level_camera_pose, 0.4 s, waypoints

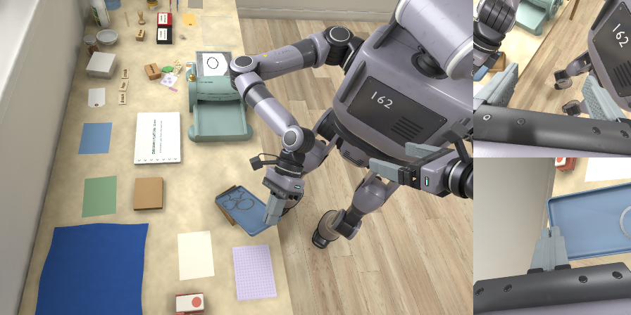R 158 705 265, -22 68 -70, -42 58 70, 2. L 386 504 336, -33 66 67, 90 0 44, 94. Camera 911, 9 85 53, 99 -10 0
R540676316478568430458558570002 L597626334467566567590500544094

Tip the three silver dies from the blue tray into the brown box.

R543668321495551414464579549000
